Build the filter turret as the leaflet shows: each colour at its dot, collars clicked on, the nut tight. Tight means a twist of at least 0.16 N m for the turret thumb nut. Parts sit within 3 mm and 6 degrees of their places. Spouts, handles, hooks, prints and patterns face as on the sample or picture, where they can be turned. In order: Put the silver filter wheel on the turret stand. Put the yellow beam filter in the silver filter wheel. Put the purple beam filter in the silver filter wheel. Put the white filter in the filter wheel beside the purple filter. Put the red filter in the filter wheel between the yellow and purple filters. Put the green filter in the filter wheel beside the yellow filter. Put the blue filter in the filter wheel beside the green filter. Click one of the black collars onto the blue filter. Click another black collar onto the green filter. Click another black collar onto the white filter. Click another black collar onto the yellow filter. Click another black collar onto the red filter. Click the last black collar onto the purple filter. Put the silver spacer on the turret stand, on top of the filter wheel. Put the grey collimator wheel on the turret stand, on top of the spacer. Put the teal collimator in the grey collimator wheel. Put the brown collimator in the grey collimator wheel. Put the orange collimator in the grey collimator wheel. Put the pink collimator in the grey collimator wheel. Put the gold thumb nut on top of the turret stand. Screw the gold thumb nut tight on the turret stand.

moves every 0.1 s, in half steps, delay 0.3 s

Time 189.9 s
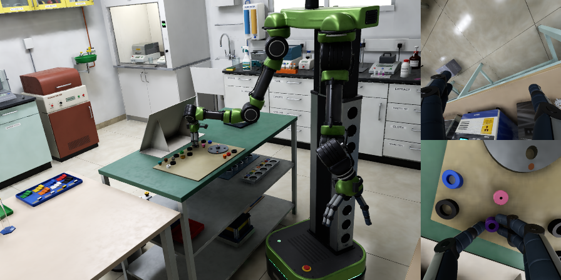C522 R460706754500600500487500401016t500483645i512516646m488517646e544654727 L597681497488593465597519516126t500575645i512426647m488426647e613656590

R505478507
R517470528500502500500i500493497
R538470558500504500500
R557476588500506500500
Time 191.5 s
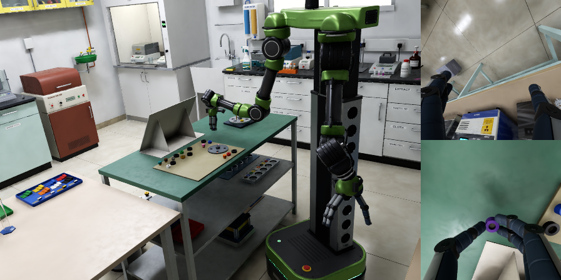C522 R491698802500600499476499403015t500484644i512515646m488516646e557658738 L597681497487593465597519516126t500575645i512426647m488426647e613656590

R577490615502504498500
R577490615502504498500
R577490615
R575494615
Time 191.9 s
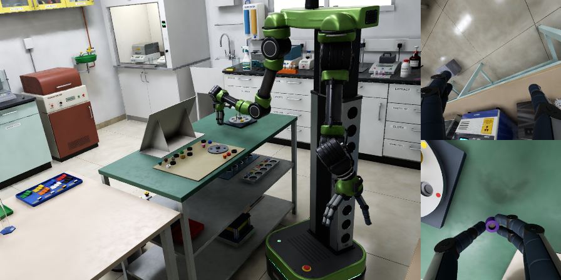C522 R503697822500600499472499404015t500484644i512515646m488516646e558657744 L597681497488593465597519516126t500575645i512426647m488426647e613656590

R573496613500502500500
R564502597
R548510572
R529514542502500500500
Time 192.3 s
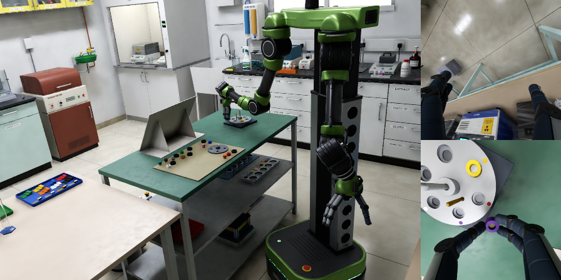C522 R515696841500600500470500405015t500484644i512515646m488516646e558654753 L597681497488593465597519516126t500575645i512426647m488426647e613656590

R515510519
hold
hold
hold
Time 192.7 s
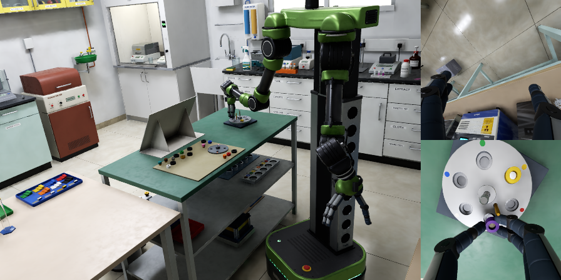C522 R522698852500600500470500405015t500484644i512515646m488516646e559651761 L597681497488593465597519516126t500575645i512426647m488426647e613656590

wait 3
R502498498
Rm500491497
hold
hold
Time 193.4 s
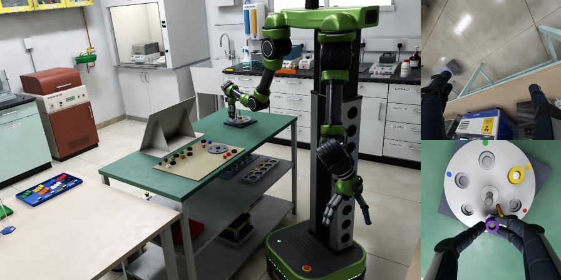C522 R523698853500600500470500405015t500484644i512515646m488516646e559651761 L597681497488593465597519516126t500575645i512426647m488426647e613656590

R504506499
R504510499
R504514499
R502512500t500506498i500495498m500493497
R502508500t500502499i500498499m500498499
R502502500t500499500i500501500m500501500
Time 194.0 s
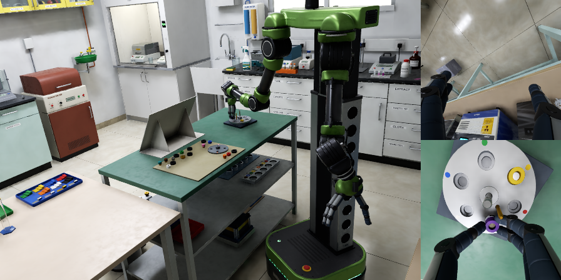C522 R523699853500600500470500405014t500484644i512515646m488516646e559651761 L597681497488593465597519516126t500575645i512426647m488426647e613656590

Rt500498500i500502500m500502500
Rt500498500i500502500m500502500
hold
Rm500501500
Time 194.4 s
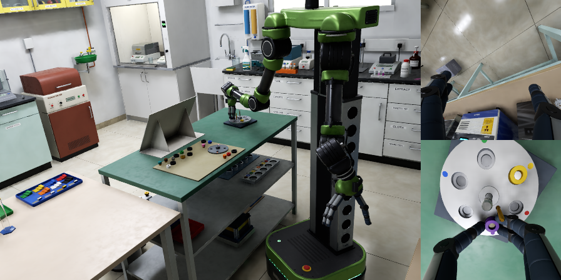C522 R523701853500600500470500405017t500483645i512516646m488517646e559651761 L597681497488593465597519516126t500575645i512426647m488426647e613656590

Rt500499500i500502500m500501500
hold
R500492498t500498500i500502500
R499478494m500501500
R487470473500498500500t500499500
R466472439500494500500t500500501
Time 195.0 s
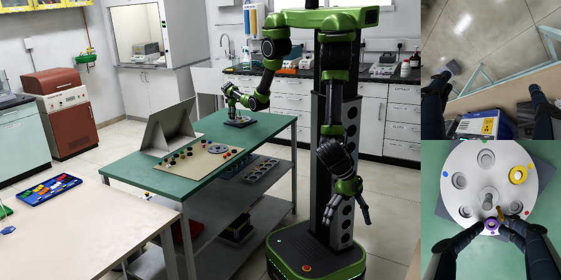C522 R523700853500600500470500405022t500480645i512519646m488519646e559651761 L597681497488593465597519516126t500575645i512426647m488426647e613656590

R448480407500490500500
R435490389500488500500
R430496382500486500500
R428498379498484502500
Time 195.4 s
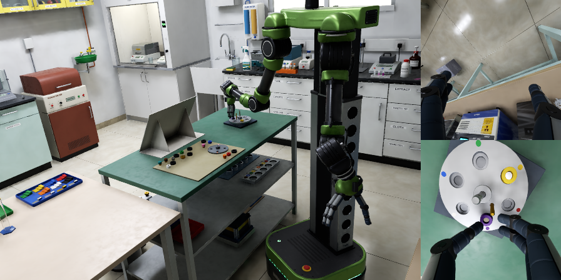C522 R521697849500600500471500404024t500479645i512520646m488520646e559652758 L597681497488593465597519516126t500575645i512426647m488426647e613656590

R428500379498482502500
R428500379498482502500
R430500380498482500500
R428500379500480500500
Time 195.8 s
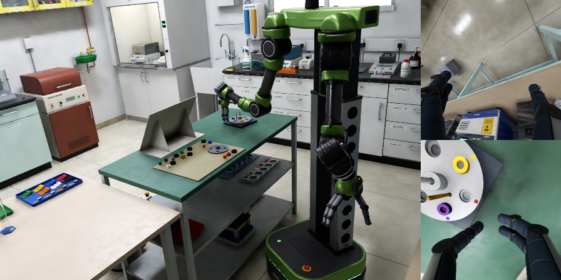C522 R510696832501600501477501403024t500479646i512520646m488520646e560656747 L597681497488593465597519516126t500575645i512426647m488426647e613656590

R428500379500480500500
R429500377498478500500
R429500377498478502500
R428500379498478502500
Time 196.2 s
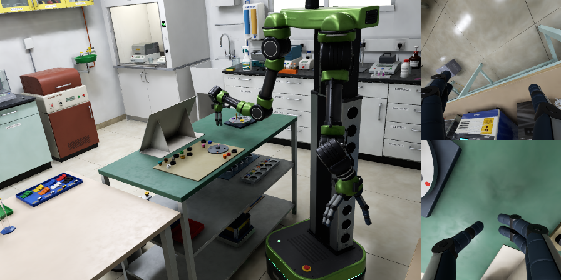C522 R497696810500600501489501401024t500479646i512520646m488520646e560658739 L597681497488593465597519516126t500575645i512426647m488426647e613656590

R430502380498478502500
R428500379498478500500
R428500379500478500500
R428500379500478500500
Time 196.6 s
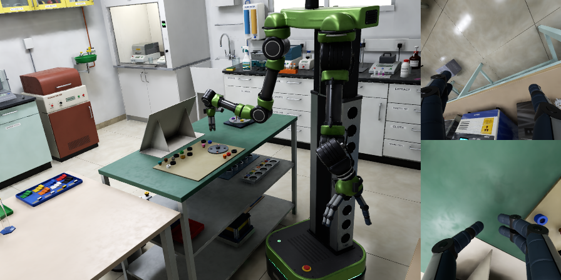C522 R485696789500600501501501400024t500479646i512520646m488520646e560659733 L597681497488593465597519516126t500575645i512426647m488426647e613656590

R428500379498478502500
R428500379498478502500
R428500379498480502500
R428500379498480502500
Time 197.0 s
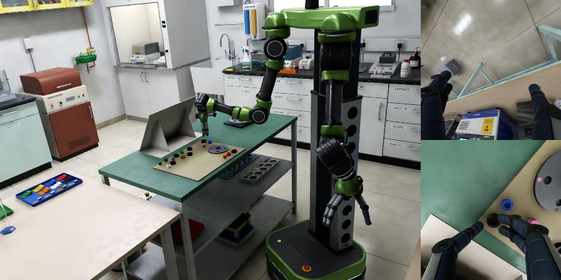C522 R473696769501600501514501401024t500479646i512520646m488520646e556659729 L597681497488593465597519516126t500575645i512426647m488426647e613656590

R428498379498482500500
R428498379500482500500
R428500379500484500500
R428500379500484502500
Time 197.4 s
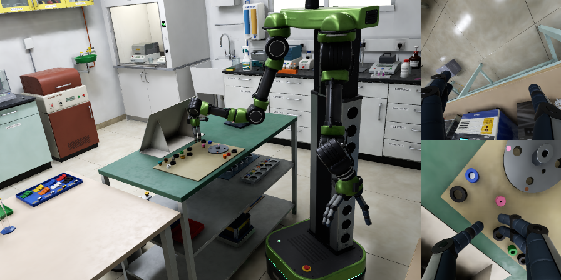C522 R462696751500600501524500403024t500479646i512520646m488520646e549657725 L597681497488593465597519516126t500575645i512426647m488426647e613656590

R428500379498486502500
R428498379498486502500
R428498379498488502500
R428498381500490502500
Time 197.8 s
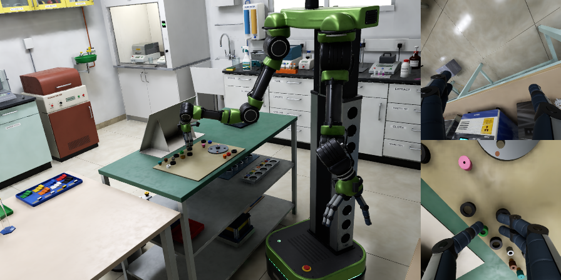C522 R448697728500600501535501406024t500479646i512520646m488520646e539652719 L597681497488593465597519516126t500575645i512426647m488426647e613656590

R430500382500490500500
R432504384500492500500
R441510400498492502500
R458516427
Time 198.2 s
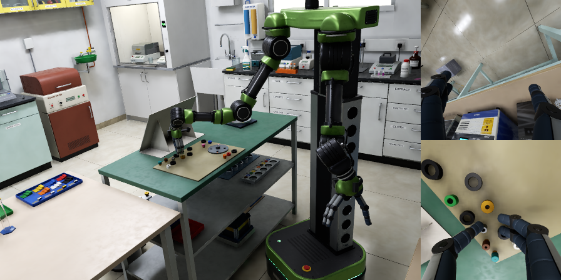C522 R436697708500600500542500409024t500479646i512520646m488520646e527645711 L597681497488593465597519516126t500575645i512426647m488426647e613656590

R477516459
R491510482
hold
R502500500500500500500
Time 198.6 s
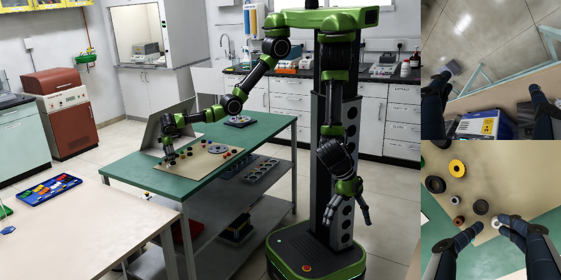C522 R425698691500600501546500411024t500479646i512520646m488520646e515632701 L597681497488593465597519516126t500575645i512426647m488426647e613656590

hold
hold
hold
hold
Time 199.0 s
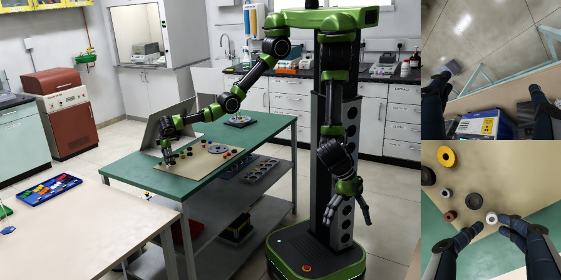C522 R424700688500600500546500411024t500479646i512520646m488520646e513630700 L597681497487593465597519516126t500575645i512426647m488426647e614656590

hold
R501500504
hold
R501498504
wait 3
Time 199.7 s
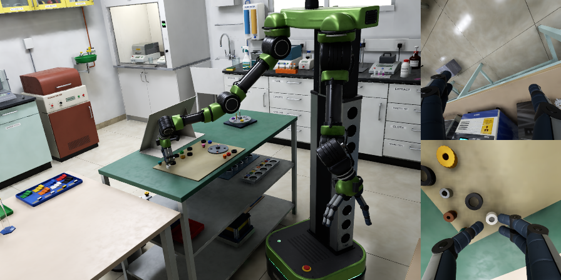C522 R424700688500600500546500411024t500479646i512520646m488520646e513629700 L597681497488593465597519516126t500575645i512426647m488426647e613656590

R502512502
R502526500
R502536500
R502534500498500500500t500505500i500497501m500497501
R502522502i500496500m500496500
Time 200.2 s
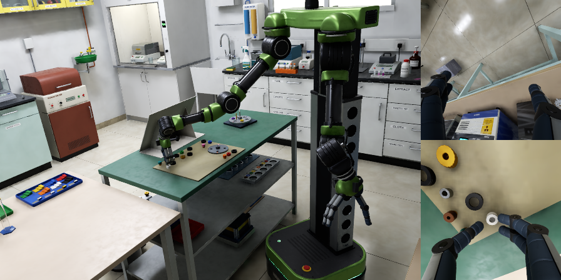C522 R424701688500600500546500411024t500479646i512520646m488520646e513629700 L597681497488593465597519516126t500575645i512426647m488426647e613656590

Rt500506500i500495500m500495500
Rt500501500i500499500m500499500
R504498503t500504498i500497499m500497499
Rt500508496i500493497m500494497
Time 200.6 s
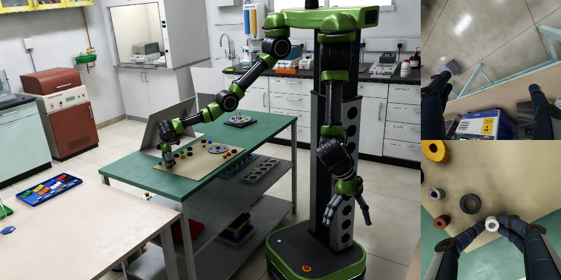C522 R424706688500600500546500411017t500483646i512517647m488518647e511627699 L597681497488593465597519516126t500575645i512426647m488426647e613656590

Rt500511496i500492497m500492497
Rt500509496i500492497
hold
R504488503t500508497
